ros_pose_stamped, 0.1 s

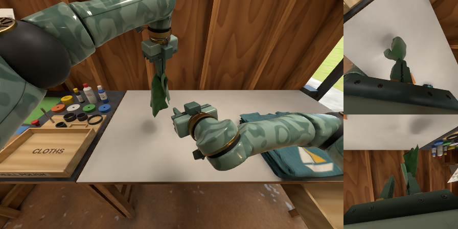R 505 -35 1062, 91 27 -32, -33 93 -14, 35. L 643 41 1132, 26 5 -97, 64 -76 13, 3. Base. Head 0 40. Camera 181 0 1312, 76 0 -65, 0 -100 0
right_pose: {position: {x: 0.5047, y: -0.0348, z: 1.0618}, orientation: {x: -0.178, y: 0.792, z: 0.042, w: 0.582}}
right_gripper: {position: 0.0349}
left_pose: {position: {x: 0.6434, y: 0.0415, z: 1.1317}, orientation: {x: 0.929, y: 0.346, z: 0.130, w: 0.021}}
left_gripper: {position: 0.0026}
base: {forward: 0.0000, left: 0.0000, turn_left: 0.000}
head: {pan: -0.001, tilt: 0.701}

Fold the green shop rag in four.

right_pose: {position: {x: 0.5060, y: -0.0206, z: 1.0632}, orientation: {x: -0.118, y: 0.778, z: 0.068, w: 0.613}}
left_pose: {position: {x: 0.6472, y: 0.0353, z: 1.1320}, orientation: {x: 0.927, y: 0.352, z: 0.130, w: 0.020}}
left_gripper: {position: 0.0047}
